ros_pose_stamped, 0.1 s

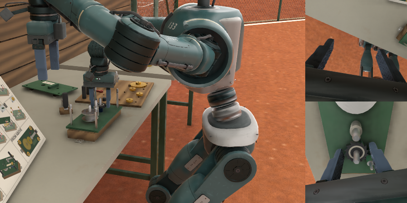R 381 -95 69, 0 -1 -100, 100 1 0, 48. L 416 322 317, 0 0 -100, 0 -100 0, 80. Base. Camera 118 1154 559, 5 -93 -35, -100 -6 2
right_pose: {position: {x: 0.3809, y: -0.0952, z: 0.0690}, orientation: {x: 0.704, y: 0.710, z: -0.002, w: 0.004}}
right_gripper: {position: 0.0480}
left_pose: {position: {x: 0.4165, y: 0.3219, z: 0.3168}, orientation: {x: 1.000, y: 0.001, z: -0.002, w: 0.001}}
left_gripper: {position: 0.0800}
base: {forward: 0.0000, left: 0.0000, turn_left: 0.000}

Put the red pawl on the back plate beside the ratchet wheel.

right_pose: {position: {x: 0.3816, y: -0.0945, z: 0.0740}, orientation: {x: 0.704, y: 0.710, z: -0.002, w: 0.003}}
right_gripper: {position: 0.0560}
left_pose: {position: {x: 0.4165, y: 0.3220, z: 0.3169}, orientation: {x: 1.000, y: 0.001, z: -0.002, w: 0.001}}
base: {forward: -0.0001, left: 0.0000, turn_left: 0.000}
